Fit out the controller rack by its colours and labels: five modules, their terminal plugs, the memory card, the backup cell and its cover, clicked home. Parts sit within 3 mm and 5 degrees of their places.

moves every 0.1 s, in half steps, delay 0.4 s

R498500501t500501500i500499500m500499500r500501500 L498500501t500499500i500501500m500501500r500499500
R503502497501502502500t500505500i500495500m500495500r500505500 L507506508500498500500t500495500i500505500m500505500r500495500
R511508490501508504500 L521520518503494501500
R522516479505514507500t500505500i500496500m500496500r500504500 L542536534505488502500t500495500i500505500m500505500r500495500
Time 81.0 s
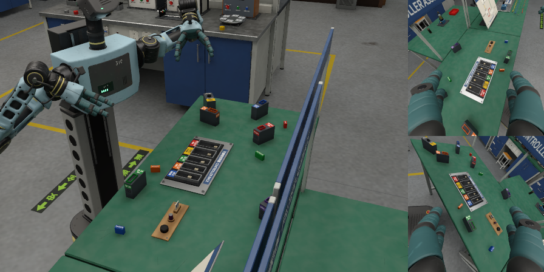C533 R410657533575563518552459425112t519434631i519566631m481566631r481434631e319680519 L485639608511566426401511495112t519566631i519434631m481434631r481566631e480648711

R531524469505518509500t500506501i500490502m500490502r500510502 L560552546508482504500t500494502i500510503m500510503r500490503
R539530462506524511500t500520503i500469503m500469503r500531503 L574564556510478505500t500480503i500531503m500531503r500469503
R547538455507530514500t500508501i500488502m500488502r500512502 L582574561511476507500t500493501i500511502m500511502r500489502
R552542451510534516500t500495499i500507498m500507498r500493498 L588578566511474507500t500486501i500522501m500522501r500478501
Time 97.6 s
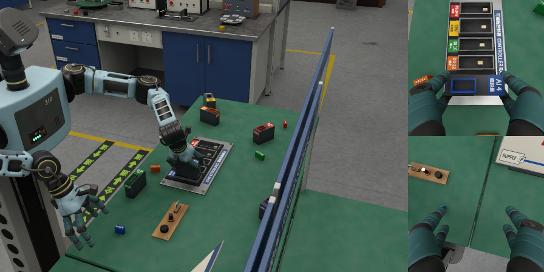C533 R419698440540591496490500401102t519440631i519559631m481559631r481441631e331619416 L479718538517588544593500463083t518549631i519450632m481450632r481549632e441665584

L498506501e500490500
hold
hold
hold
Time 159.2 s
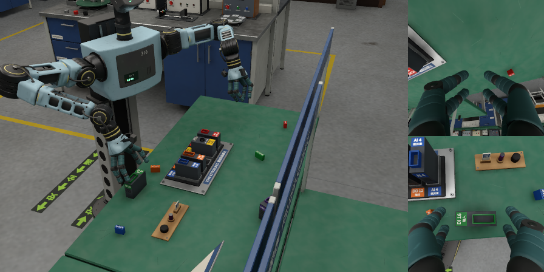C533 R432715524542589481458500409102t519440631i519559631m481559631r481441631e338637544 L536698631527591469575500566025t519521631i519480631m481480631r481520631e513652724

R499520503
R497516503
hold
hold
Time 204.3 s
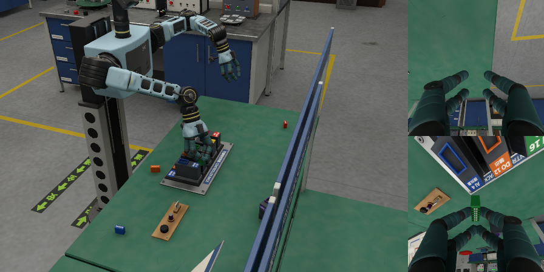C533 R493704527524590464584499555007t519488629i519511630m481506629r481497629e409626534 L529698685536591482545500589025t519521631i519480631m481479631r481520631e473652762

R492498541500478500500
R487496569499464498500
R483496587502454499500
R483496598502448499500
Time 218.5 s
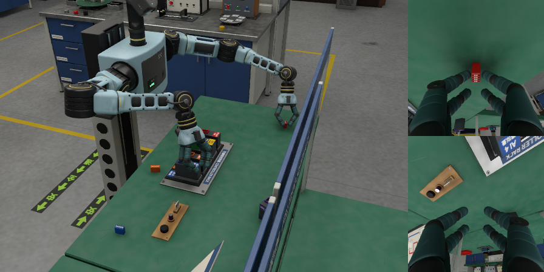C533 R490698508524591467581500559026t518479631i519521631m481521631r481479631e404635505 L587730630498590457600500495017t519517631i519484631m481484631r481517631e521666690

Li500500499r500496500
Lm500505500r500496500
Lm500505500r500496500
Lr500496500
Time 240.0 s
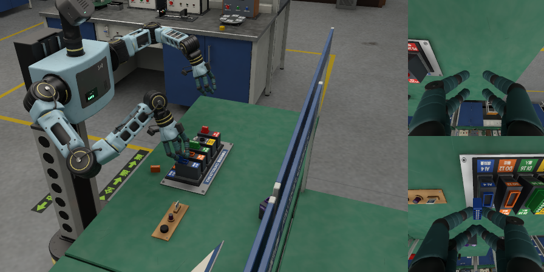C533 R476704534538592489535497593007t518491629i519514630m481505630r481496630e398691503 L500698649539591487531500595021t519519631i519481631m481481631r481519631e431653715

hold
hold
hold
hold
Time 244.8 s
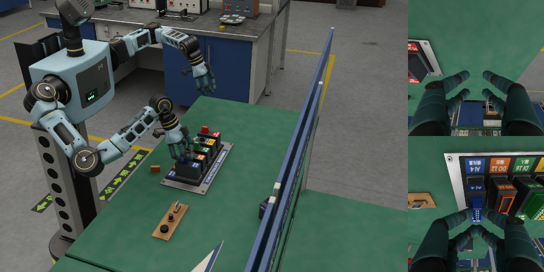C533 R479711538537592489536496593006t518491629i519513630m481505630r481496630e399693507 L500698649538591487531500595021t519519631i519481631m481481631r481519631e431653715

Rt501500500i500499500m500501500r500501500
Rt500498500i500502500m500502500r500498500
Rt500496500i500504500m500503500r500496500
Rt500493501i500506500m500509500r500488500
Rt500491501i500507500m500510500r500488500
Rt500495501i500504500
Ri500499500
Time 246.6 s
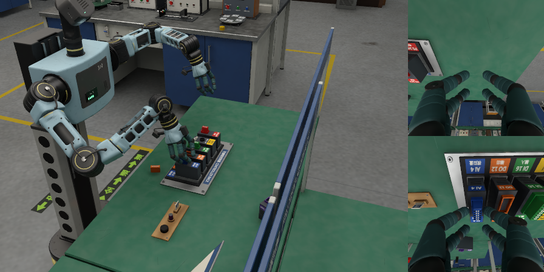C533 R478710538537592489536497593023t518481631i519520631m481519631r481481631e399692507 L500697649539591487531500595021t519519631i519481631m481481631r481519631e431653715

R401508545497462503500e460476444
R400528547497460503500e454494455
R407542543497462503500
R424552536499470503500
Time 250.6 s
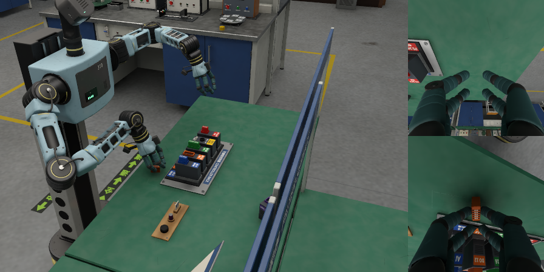C533 R451730552538592501497500600012t518486631i519514632m481512631r481491631e381694494 L500698649539591487531500595021t519519631i519481631m481481631r481519631e431653715

Rt500514494i500479490m500481489r500519488
Rt500526485i500462474m500465473r500536471
Rt500533478i500454460m500457459r500543457
hold
Rt500530479
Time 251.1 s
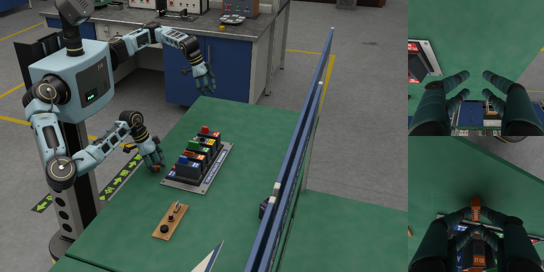C533 R451730552538592501497500600012t518486631i519514631m481508631r481494631e381694494 L500697649539591487531500595021t519519631i519481631m481481631r481519631e431653715

R497496499
R497494499t501530480
R499490498
R499486498
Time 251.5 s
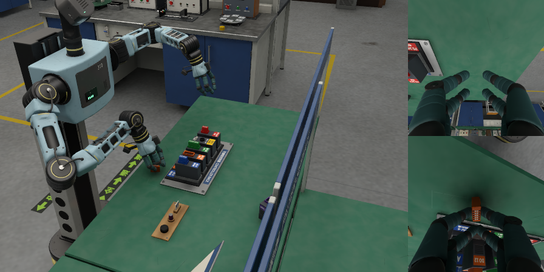C533 R451730552538592501497500600007t518489629i519512630m481506630r481497630e381694494 L500698649539591487531500595021t519519631i519481631m481481631r481519631e431653715

R498484501
R498486501
hold
hold
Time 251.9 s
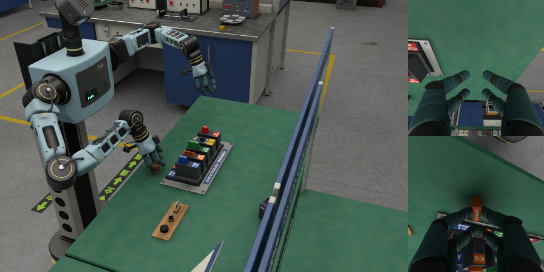C533 R451729552538592501497500600006t519489629i519512630m481506630r481497630e381694494 L500698649539591487531500595021t519519631i519481631m481481631r481519631e431653715

hold
hold
hold
hold
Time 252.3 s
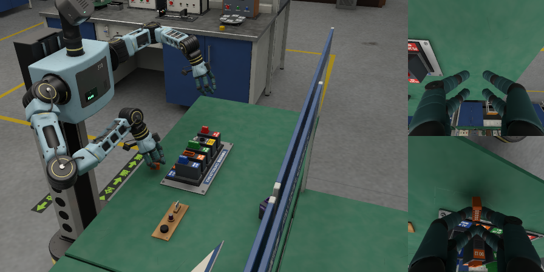C533 R451727552538592501497500600006t519489629i519512630m481506630r481497630e382694494 L500698649539591487531500595021t519519631i519481631m481481631r481519631e431653715

R497476499
R502452499
R512424498500504500500
R529408498502508499500t499529481i501455459
R554406497504516499500
R576414498504524499500
R593436498504530499500
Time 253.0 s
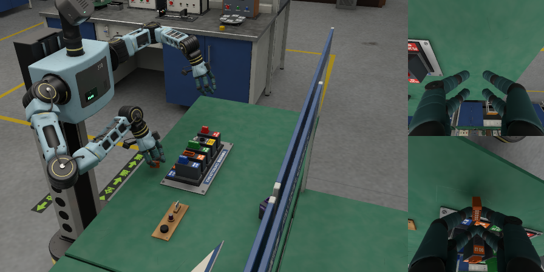C533 R451724552538592501497500600006t519489629i519512630m481506630r481497630e383693494 L500697649539591487531500595021t519519631i519481631m481481631r481519631e431653715

R597456498506532498500
R592474496505530496500
R583486495505526496500
R569502496503522497500
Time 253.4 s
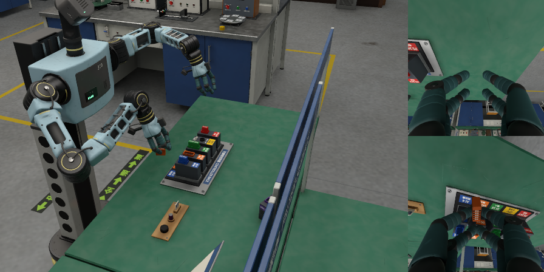C533 R459709552539592499505498600006t518489629i519512630m481506630r481497630e394688498 L500697649539591487531500595021t519519631i519481631m481481631r481519631e431653715

R552514498503516497500
R533524496501510496500
R514526497
R503520497
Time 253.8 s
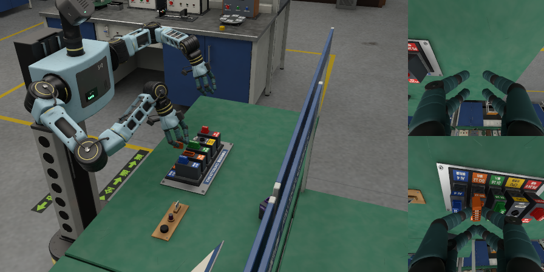C533 R476703551538592495523496597006t518489629i519512630m481506630r481497630e405684505 L500698649539591487531500595021t519519631i519481631m481481631r481519631e431653715

hold
R497504499
hold
hold
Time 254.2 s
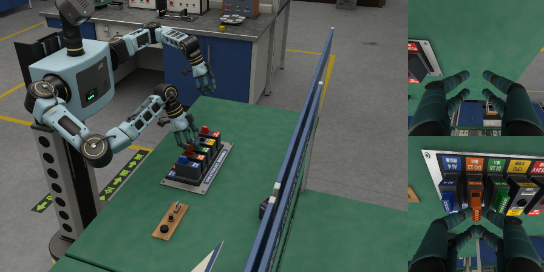C533 R483706551539592493530494595006t518489629i519512630m481506630r481497630e407684509 L500698649539591487531500595021t519519631i519481631m481481631r481519631e431653715

hold
hold
hold
hold
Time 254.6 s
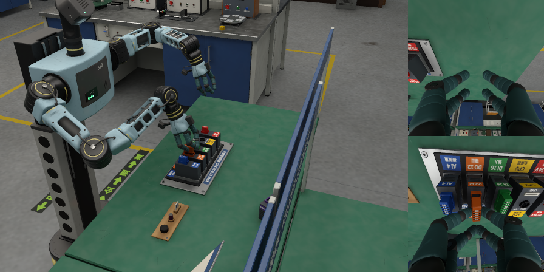C533 R483707551539592493530494595006t518489629i519512630m481506630r481497630e407684508 L500698649539591487531500595021t519519631i519481631m481481631r481519631e431653715

R497502499503504501500
R497504499503506501500
R497506499
R497506499
R497508499
R497508499
R497508499
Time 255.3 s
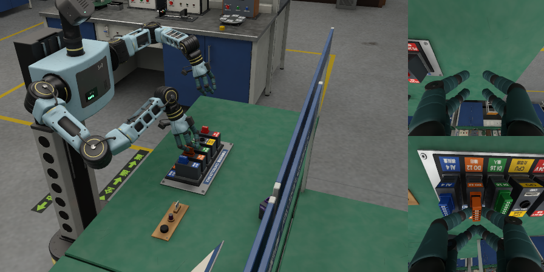C533 R483708551539592493532494594006t518489629i519512630m481506630r481497630e407684509 L500698649539591487531500595021t519519631i519481631m481481631r481519631e431653715

R497510499t501529482i500454458
R497514499
R497518499
R497522499
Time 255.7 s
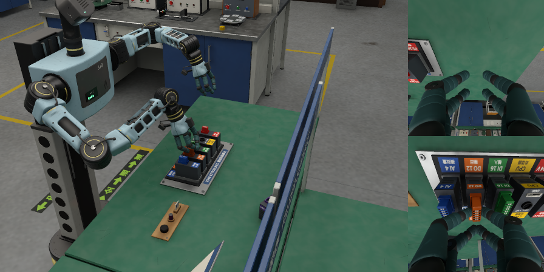C533 R483709551539592493533493594006t518489629i519512630m481506630r481497630e407685509 L500697649539591487531500595021t519519631i519481631m481481631r481519631e431653715

R497526499
R499528498
R497524499t500530480i500455461
R497526499
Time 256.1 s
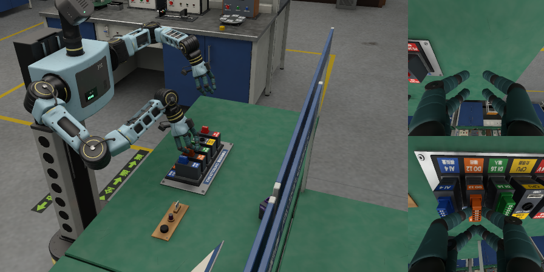C533 R483710551539592493533493594006t519489629i519512630m481506630r481497630e406685509 L500697649539591487531500595021t519519631i519481631m481481631r481519631e431653715

hold
hold
R497522499
R497516499
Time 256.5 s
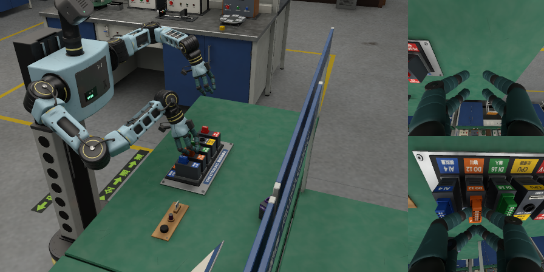C533 R483711551539592493533493594006t518490629i519512630m481506630r481497630e406686509 L500697649539591487531500595021t519519631i519481631m481481631r481519631e431653715

R497508499
R497502499
R497498499
hold
R496498499
hold
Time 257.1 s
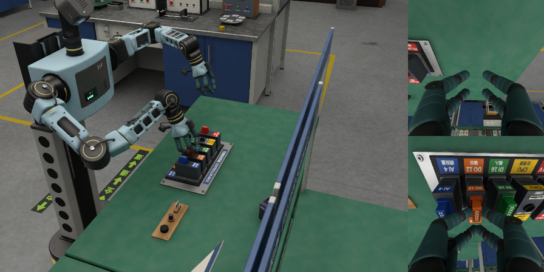C533 R483711551539592493533493594006t518490629i519512630m481506630r481497630e406686509 L500698649539591487531500595021t519519631i519481631m481481631r481519631e431653715

hold
hold
Rt500516492i500473485m500475484r500525483
Rt500499500i500499500m500501500r500501500
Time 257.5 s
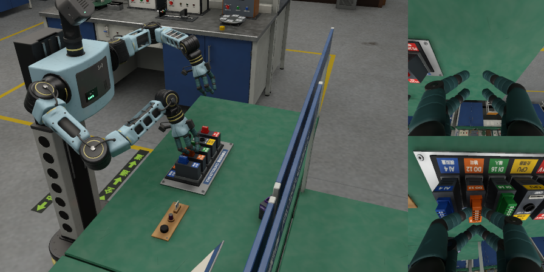C533 R483711551539592493533493594006t518490629i519512630m481506630r481497630e406686509 L500698649539591487531500595021t519519631i519481631m481481631r481519631e431653715

Rt500498500i500502500m500502500r500498500
Rt500496500i500504500m500504500r500496500
R497500499t500494501i500505500m500508500r500489500
Rt500492501i500506499m500509500r500488500
Rt500496502i500503500m500508501r500489501
Rt500499501i500501500
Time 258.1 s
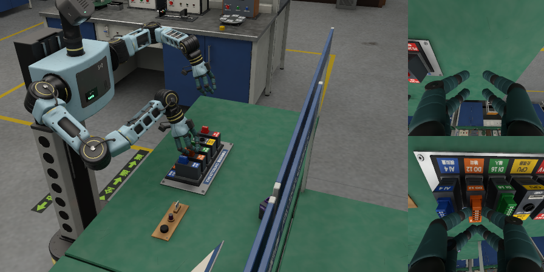C533 R483711551539592493533493594011t518487629i519514631m481509630r481495631e406686509 L500697649539591487531500595021t519519631i519481631m481481631r481519631e431653715

hold
hold
R497474499
R498450494500496500500t500504500i500496500m500497500r500503500
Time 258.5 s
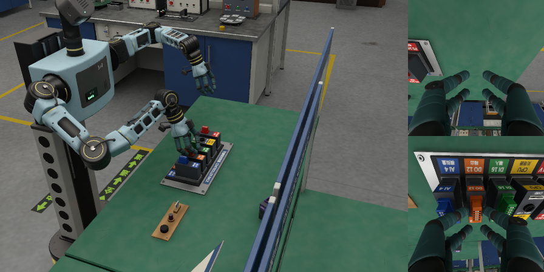C533 R483711551539592493533493594023t518480630i519520631m481516630r481484631e406686509 L500697649539591487531500595021t519519631i519481631m481481631r481519631e431653715

R494434477500482500500t500508497i500487496m500487495r500514495
R488440455500464500500t500503500i500496500m500497500r500503500
R483462432498444501500t500511496i500483493m500483493r500518492
R482488417498432501500t500497501i500502501m500503501r500498501
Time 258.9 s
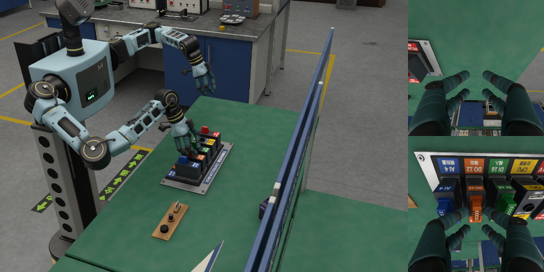C533 R483710551539592493533493594022t518481631i519519631m481518631r481482631e406685509 L500697649539591487531500595021t519519631i519481631m481481631r481519631e431653715

R480510411496426499500t500498502i500504502m500505502r500495502
R480522411497424499500
R481526413497424499500t500498501i500505502
R482528411497424499500m500502501
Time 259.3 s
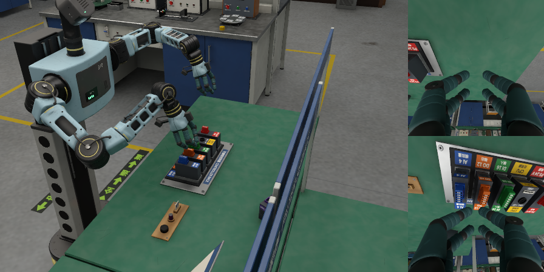C533 R482700545539592500515494599007t518487630i519511629m481511629r481490629e404681503 L500698649539591487531500595021t519519631i519481631m481481631r481519631e431653715

R482528411497424497500
R482528411497426497500
R482528415497426497500
R483526419497430497500
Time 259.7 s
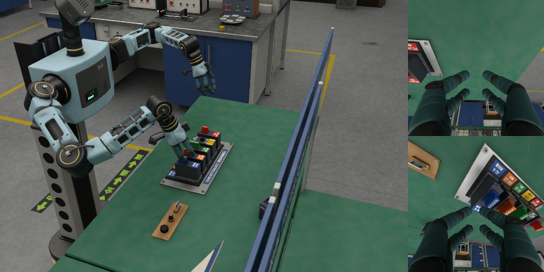C533 R479703530536592515470495595012t518485631i519514631m481515631r481486631e394681493 L500697649539591487531500595021t519519631i519481631m481481631r481519631e431653715

R484526427497436497500
R485528435497444497500
R488532449497454497500
R490536461497466499500
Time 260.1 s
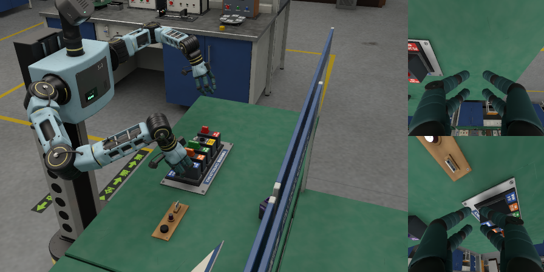C533 R476708515527592528432497573013t518485631i519515631m481515631r481485631e388679489 L500697649539591487531500595021t519519631i519481631m481481631r481519631e431653715

R494536477497478499500
R496530489
R497520497
R497512499
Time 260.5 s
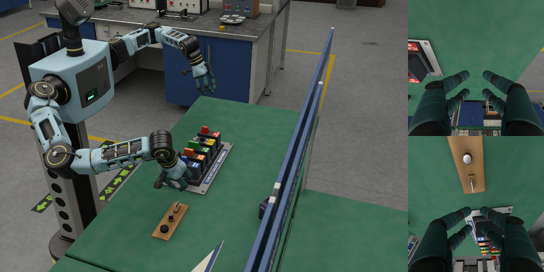C533 R473713503517592535411499545013t518485631i519515631m481515631r481485631e389678488 L500697649539591487531500595021t519519631i519481631m481481631r481519631e431653715

hold
hold
hold
hold
